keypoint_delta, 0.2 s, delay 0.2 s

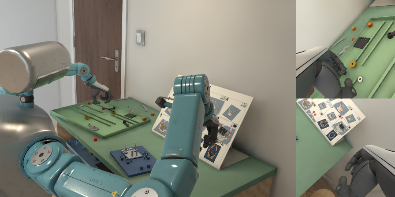R 164 367 715, 0 100 0, 67 0 75, 8, tips 18 30 107, 18 63 108, 6 43 74. L -222 513 1492, 0 100 0, -85 0 -53, 11, tips 17 -28 106, 18 -66 107, 6 -43 75. Base. Camera 574, 1 30 95, 100 -5 0

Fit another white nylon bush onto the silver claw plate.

R500500500t500499500i500500500m500500500 L508507497501499510500499490t500501500i500500500m500500500 B500500500
